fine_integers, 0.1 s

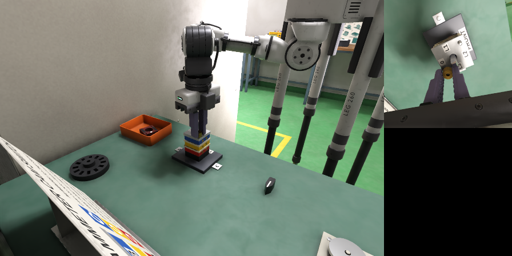R 691 70 110, 0 1 -100, -98 -20 0, 17. Base. Camera 945 509 390, -41 -78 -47, -88 48 -1
69119,6952,10964,-24311,19883,110,1657,0,0,0

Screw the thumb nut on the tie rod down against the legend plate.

69116,6957,10967,-18260,25627,48,37,-1,-4,-2
